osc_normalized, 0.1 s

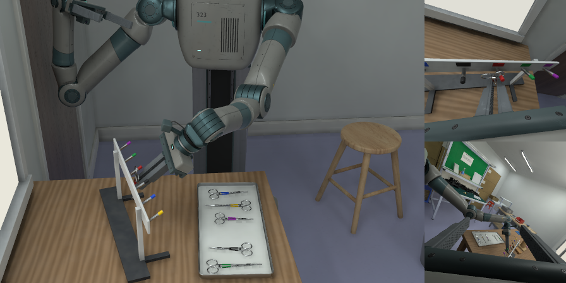R 315 -323 1205, 57 82 -7, 78 -51 38, 128. L 772 -158 904, 1 -71 -71, -87 -36 34, 9. Camera 1968 137 1723, -87 -7 -49, -9 100 1

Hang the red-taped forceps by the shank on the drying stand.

[0.000, 0.000, 0.000, 0.000, 0.000, 0.000, -1.00, 0.014, -0.024, -0.023, 0.000, 0.000, 0.000, 1.00]
